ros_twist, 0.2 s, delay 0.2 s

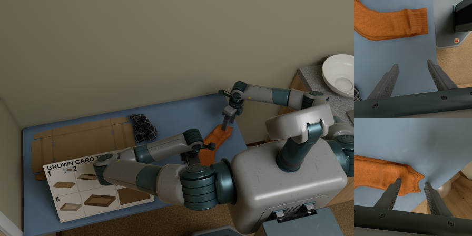R 615 -124 28, -6 8 -99, 58 -81 -10, 60. L 365 161 121, 0 0 -100, -100 0 0, 74. Base. Camera -306 437 1550, 55 -17 -82, -24 -97 4

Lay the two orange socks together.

right_twist: {linear: {x: 0.000, y: 0.001, z: -0.014}, angular: {x: 0.00, y: 0.00, z: 0.00}}
right_gripper: {position: 0.060}
left_twist: {linear: {x: 0.001, y: 0.087, z: 0.005}, angular: {x: 0.00, y: 0.00, z: 0.00}}
left_gripper: {position: 0.074}
cmd_vel: {linear: {x: 0.000, y: 0.000}, angular: {z: 0.00}}
